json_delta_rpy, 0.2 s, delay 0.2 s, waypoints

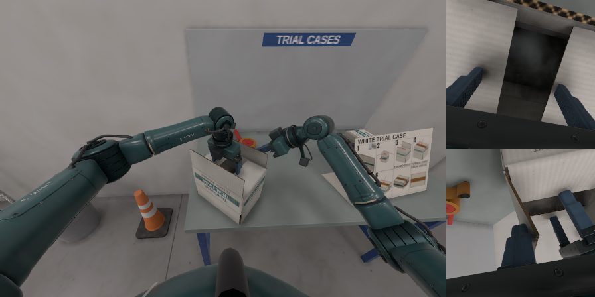R 555 -115 257, 37 60 -71, -85 53 0, 0. L 536 11 198, 13 -8 -99, -58 -81 -1, 104. Base. Camera 115 3 607, 79 3 -62, 4 -100 0

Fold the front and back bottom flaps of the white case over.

{"right": {"position": {"x": -24.9, "y": 16.8, "z": -30.3}, "rotation": {"roll": 0.1, "pitch": 0.5, "yaw": 0.3}}, "left": {"position": {"x": -11.3, "y": 1.2, "z": 26.0}, "rotation": {"roll": -0.1, "pitch": 0.0, "yaw": 0.2}}, "base": {"forward": 0.1, "left": 0.1, "turn_left": 0.0}}
